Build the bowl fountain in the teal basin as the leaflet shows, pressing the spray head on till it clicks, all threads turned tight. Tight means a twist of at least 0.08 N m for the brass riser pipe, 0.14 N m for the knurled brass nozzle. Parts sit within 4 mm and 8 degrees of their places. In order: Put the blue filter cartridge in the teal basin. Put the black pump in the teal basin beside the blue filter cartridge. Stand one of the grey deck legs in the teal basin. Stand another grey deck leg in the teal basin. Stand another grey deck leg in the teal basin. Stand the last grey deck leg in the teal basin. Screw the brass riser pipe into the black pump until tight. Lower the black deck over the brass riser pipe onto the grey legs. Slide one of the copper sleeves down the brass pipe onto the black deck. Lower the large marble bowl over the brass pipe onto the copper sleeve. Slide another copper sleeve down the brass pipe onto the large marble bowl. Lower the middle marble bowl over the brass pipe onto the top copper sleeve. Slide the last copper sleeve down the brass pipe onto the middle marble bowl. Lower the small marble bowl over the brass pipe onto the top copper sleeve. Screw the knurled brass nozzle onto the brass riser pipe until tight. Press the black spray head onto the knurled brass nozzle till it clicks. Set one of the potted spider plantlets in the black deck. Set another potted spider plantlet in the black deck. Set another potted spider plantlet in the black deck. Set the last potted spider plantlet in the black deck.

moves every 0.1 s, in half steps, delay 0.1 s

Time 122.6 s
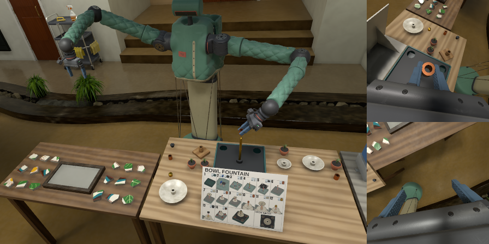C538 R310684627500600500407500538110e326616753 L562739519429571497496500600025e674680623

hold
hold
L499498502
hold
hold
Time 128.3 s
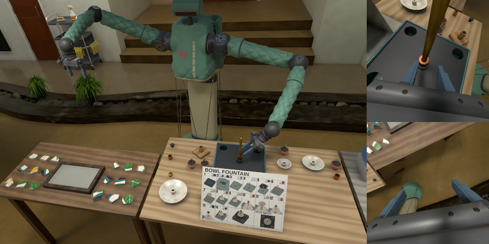C538 R310683627500600500407500538110e326616754 L570778522429571496495500600042e672687622

L431474582500496500500
L401486574500496500500
L388494557500496500500
L379500540500494500500e466518447
L379506524500494500500e454524433
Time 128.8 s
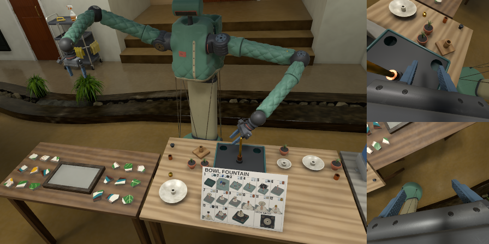C538 R310683627500600500407500538110e326616753 L551772540430571494491500600048e674685625

L375508512499494502500e442528422
L372514504500494500500e431530413
L377512492500494500500
L375516484500492500500
L379520473499492502500
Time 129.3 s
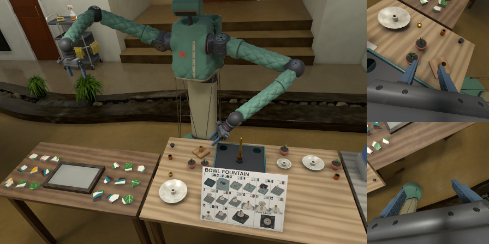C538 R310683627500600500407500538110e326616753 L519776542430571490486500599048e660691607

L381522465499492502500
L385524458500492500500e391534417
L391526449500492500500e388530422
L398528440498494499500e386534430
L402532430498494499500e386536437
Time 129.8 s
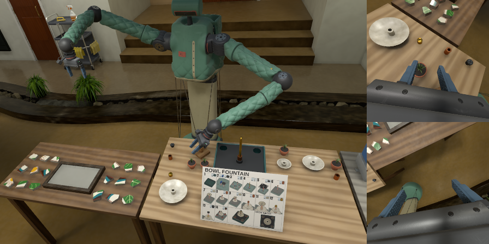C538 R310684627500600500407500538110e326615753 L488782532431571486479500598048e636699586

L411532419500492500500e384540445
L425536411499492502500e389540456
L441538403499494502500e392540462
L455538395498494499500
L476538391498494499500
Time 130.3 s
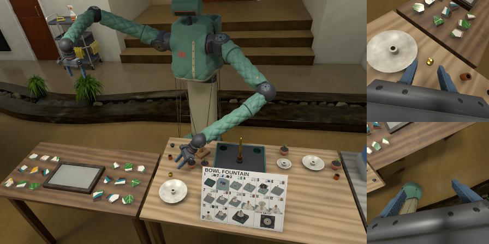C538 R310684627500600500407500538110e326616754 L465792510432571482474499597048e609708574

L494538392497494501500
L515534404
L525524426500496500500
L527516451
L518508469
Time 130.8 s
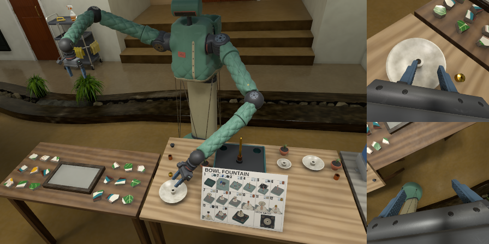C538 R310684627500600500407500538110e326616754 L462802485433571480471500596048e593718571

L512502484
hold
hold
hold
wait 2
L503496502
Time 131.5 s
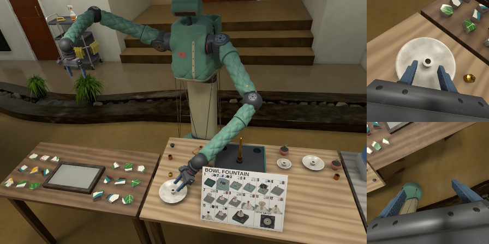C538 R310684627500600500407500538110e326616754 L464803480433571479470500595048e591720572

L504496500
hold
hold
hold
L491508499
L480520498
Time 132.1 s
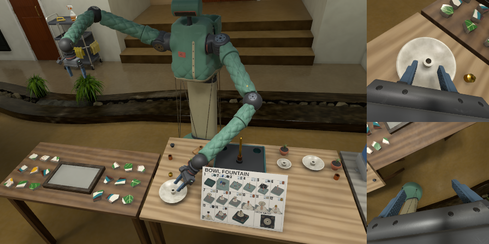C538 R310684627500600500407500538110e326616754 L465803480433571479470500595048e591720572

L472528497
L475526495
L479520497
L488512497
L496504500
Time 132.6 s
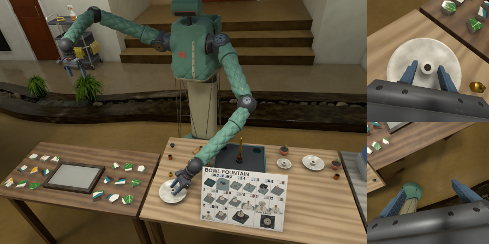C538 R310684627500600500407500538110e326616754 L458810479433571479470500595048e583725572

hold
hold
L502496501499500502473
hold
hold
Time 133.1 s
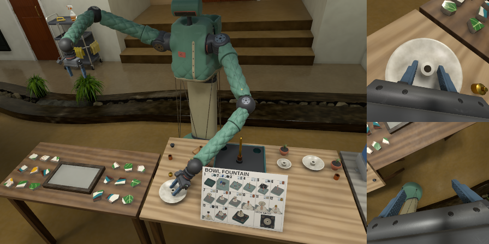C538 R310684627500600500407500538110e326616754 L457811479432570479470500595036e582726572

hold
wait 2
L503476502500500500490
L505452503
L511416504
L520392509500502500500
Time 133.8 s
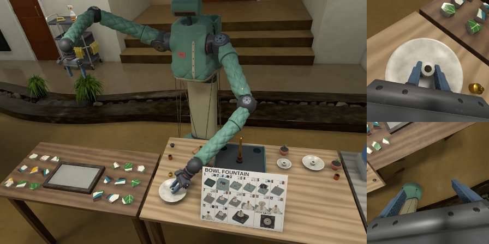C538 R310684627500600500407500538110e326616754 L457807479432571479470500595029e583724571

L531374511499504502500
L538370515499506502500e544440493
L545374517500506500500
L550374518500506500500
L557378522502506501500
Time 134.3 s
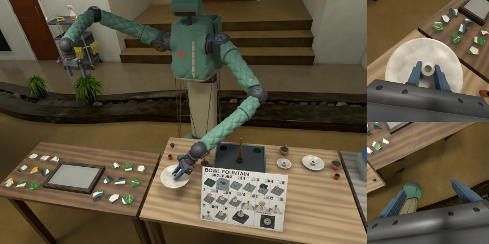C538 R310683627500600500407500538110e326616754 L465778482432571481473500596029e599706570

L560380524502506501500
L566384525500508500500
L573384527499508502500
L576390529499508502500e558462523
L581396532502508501500e556462524
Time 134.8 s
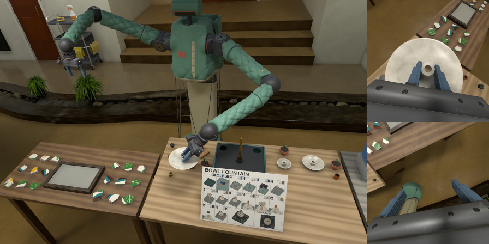C538 R310684627500600500407500538110e326616754 L481748488431571485478500598029e618693575

L587398533500508500500
L594408534500508500500
L601414537500508500500
L605426539502508501500
L613438541501506503500
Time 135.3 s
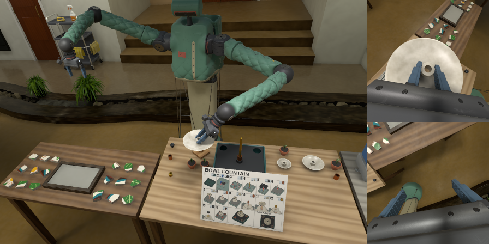C538 R310683627500600500407500538110e326616754 L503725496430571489485500599029e638684586

L616452543499506502500
L620470545500508500500e565488559
L622488544500508500500e563490563
L622512544502506501500e561498566
L616536543502506501500e555504565
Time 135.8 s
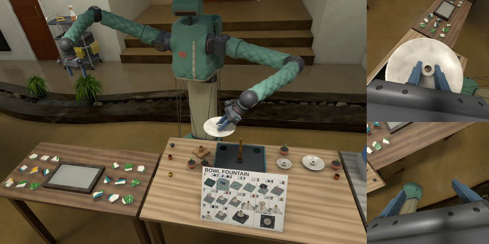C538 R310683627500600500407500538110e326616754 L533715507430571493491500600029e659680604

L602556539500506500500
L587570533500504500500
L566572525500504500500
L549564520
L530544513
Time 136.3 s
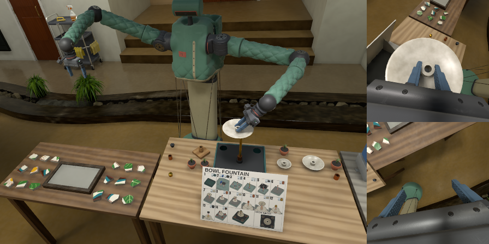C538 R310683627500600500407500538110e326616753 L558730516429570496495500600029e671681620

L518526508
L506510506
L501500505
hold
hold
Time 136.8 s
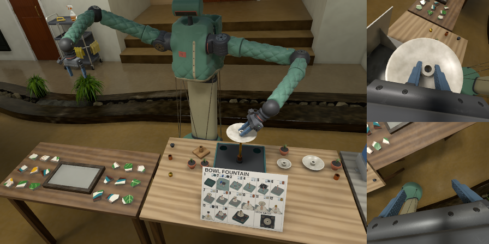C538 R310683627500600500407500538110e326616753 L562738517429571497495500600029e673681622

hold
hold
L496494502
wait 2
L498494503
hold
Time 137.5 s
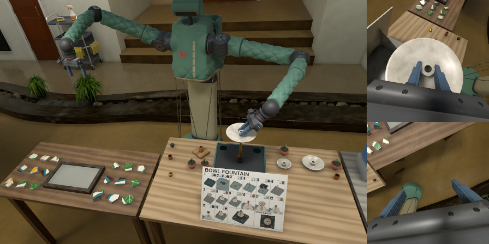C538 R310683627500600500407500538110e326616753 L562738517429571497495500600029e673681622

hold
L503504502
L504512500
L502516501
L501514503
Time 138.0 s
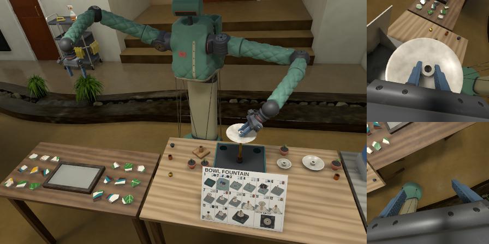C538 R310683627500600500407500538110e326616753 L562740517429571497495500600029e673682622

L500514504
L500514504
L500516504
L501520503
L499530502
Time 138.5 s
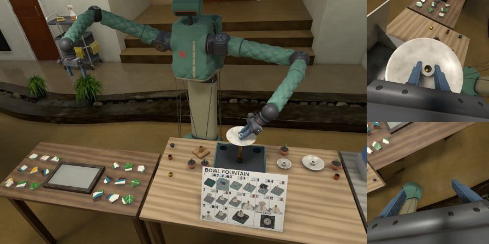C538 R310683627500600500407500538110e326616753 L562745517429571497495500600029e673683622

L499542502
L501558503
L501570503e482516475
L501578503
L499578502
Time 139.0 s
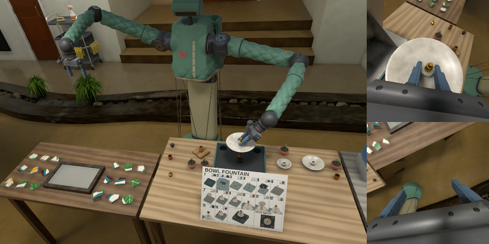C538 R310683627500600500407500538110e326616753 L562759517429570497495500600029e671685619

L501568503
L501552503
L500534504
L500526504
L501516503
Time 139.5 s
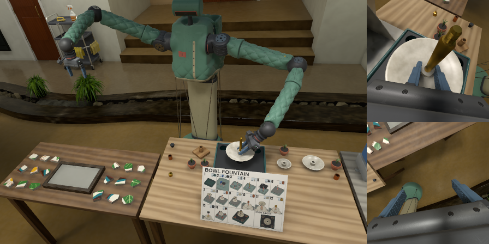C538 R310683627500600500407500538110e326616753 L562776517429570497495500600029e668690616

L501510503
L501502503
hold
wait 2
L499498502500500500515
hold
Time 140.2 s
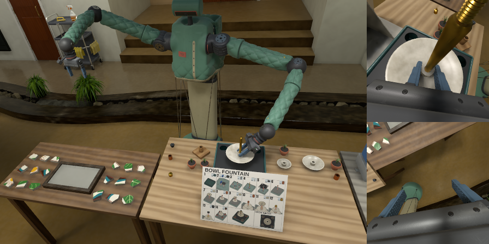C538 R310683627500600500407500538110e326616753 L562779517429570497495500600029e667691616

hold
hold
hold
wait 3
L502496504
hold
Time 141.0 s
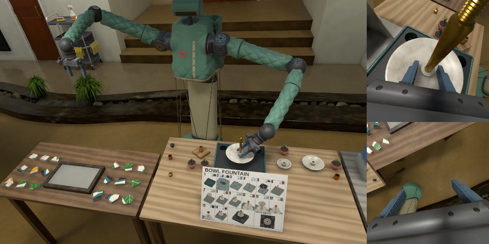C538 R310683627500600500407500538110e326616753 L562779517429570497495500600044e667691615

hold
hold
L514484504
L529468506
L543452514
L545448526
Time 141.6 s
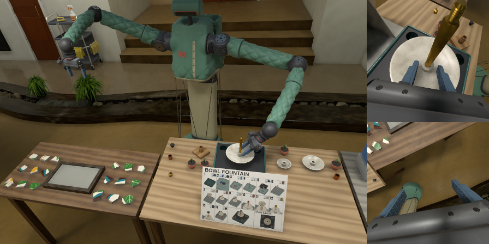C538 R310683627500600500407500538110e326616753 L566776518429571497495500600044e669690618

L531452551499500497500
L501460573499500497506
L456480583
L418496584502500497500
L394508577500500496500
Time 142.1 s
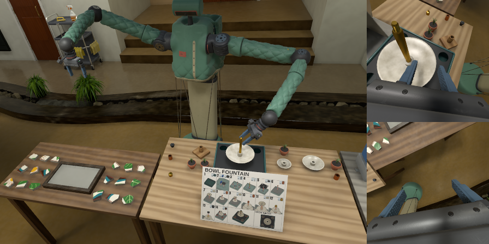C538 R310683628500600500407500538110e326616753 L565767534430572496495500600050e677683629

L390512568500500496500
L386518563500502496500e468524451
L382518558500502496500e458526438
L383518549500500496500e450530431
L383522545500500496500e440538425
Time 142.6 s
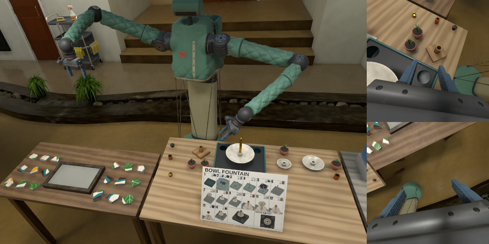C538 R310683627500600500407500538110e326616753 L536772550434575497496500600050e672687621

L379526540500500496500e429538416
L379528536500500496500
L374530532499500495500
L378532530500500493500
L379534524
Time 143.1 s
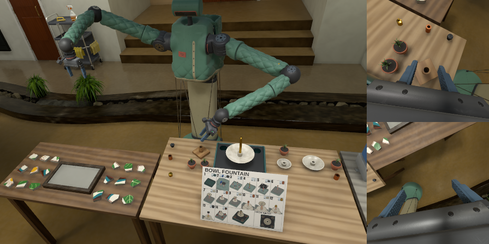C538 R310683627500600500407500538110e326616753 L504780559437578497496500600050e655696602

L380536518500500496500e390550423
L377540511500500496500e381548425
L380542503500500496500
L389550488499498497500
L404552474499498497500
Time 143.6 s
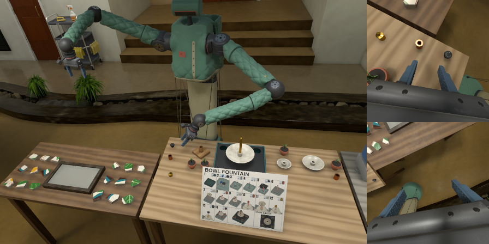C538 R310684627500600500407500538110e326616754 L472791561441581498496499600050e627709583

L431552464499500497500
L460542458e432524478
L482530464498500499500e455512485
L494518475
L500508488
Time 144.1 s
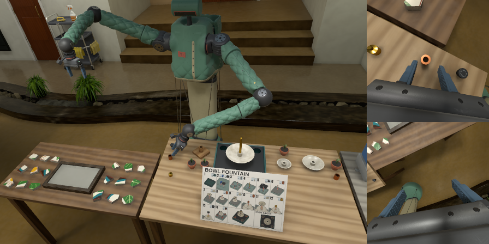C538 R310684627500600500407500538110e326616754 L457803552443582498496500600050e608717576

L502500497
hold
hold
hold
L502496501
hold
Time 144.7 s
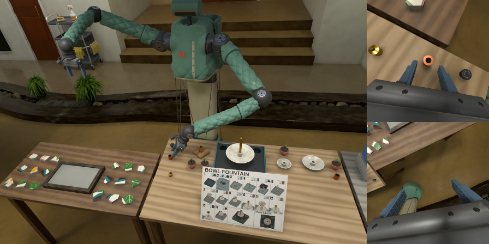C538 R310684627500600500407500538110e326616754 L457804551443582497496500600050e607718576

L504496500
hold
hold
hold
L492512502
L482528503
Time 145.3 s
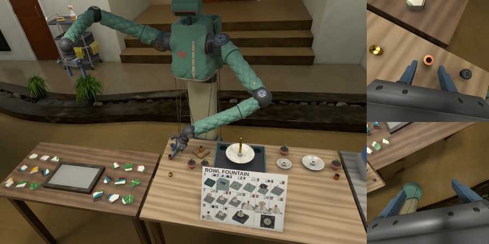C538 R310684627500600500407500538110e326616754 L457804551443582497496500600050e607718576

L475538504
L477536500
L481528500
L488518500
hold
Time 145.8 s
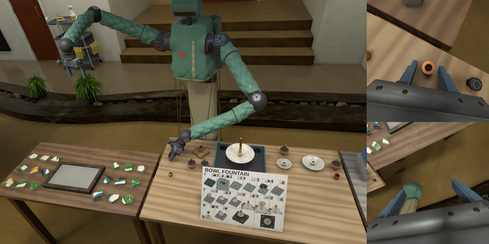C538 R310684627500600500407500538110e326616754 L451813551443582498496500600050e600723575

L501500503
hold
L501498503500500500470
hold
hold
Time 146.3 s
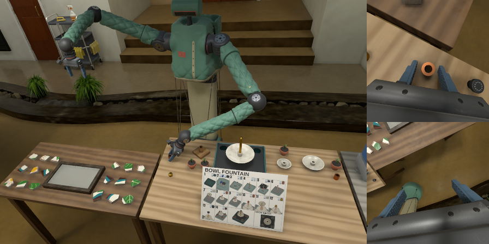C538 R310684627500600500407500538110e326616754 L450813551443582497496500600039e599724575

hold
hold
hold
L502478501
L504454500500500500490e496478491
L516424496e513460489
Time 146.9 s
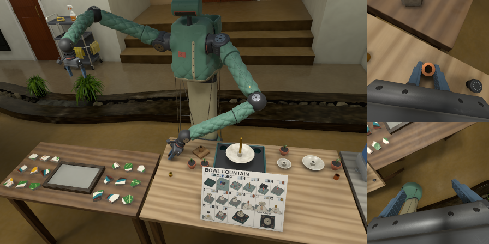C538 R310684627500600500407500538110e326616754 L450811551443582497496500600027e599724575

L535408493e532452493
L558400485e550448502
L574400481e562446509
L587406475e570448516
L594416474e573452522
